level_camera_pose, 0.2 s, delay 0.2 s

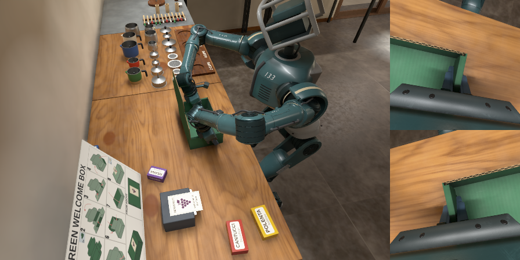R 9 885 996, 38 92 11, 24 2 -97, 9. L 71 885 758, 39 91 10, 24 0 -97, 9. Base. Camera 1685, -2 73 68, 100 2 0
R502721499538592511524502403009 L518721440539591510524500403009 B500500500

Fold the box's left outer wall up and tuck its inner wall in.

R503723499541590515524505403038 L518721440542590511524500403048
